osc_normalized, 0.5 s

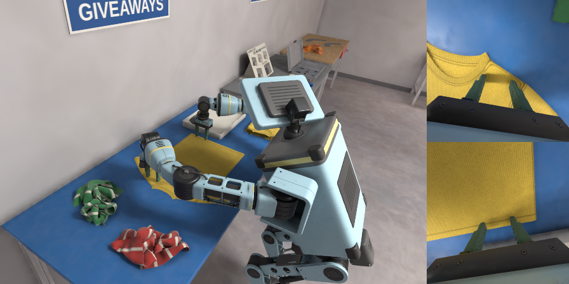R 678 -214 827, 0 1 -100, 100 0 0, 51. L 678 218 819, -1 1 -100, 100 1 -1, 51. Base. Camera 0 958 1694, 38 -74 -56, -86 -50 8

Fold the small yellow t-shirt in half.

[0.000, 0.000, -0.028, 0.000, 0.000, 0.000, 0.07, 0.001, 0.001, -0.030, 0.000, 0.000, 0.000, 0.07, 0.000, 0.000, 0.000]
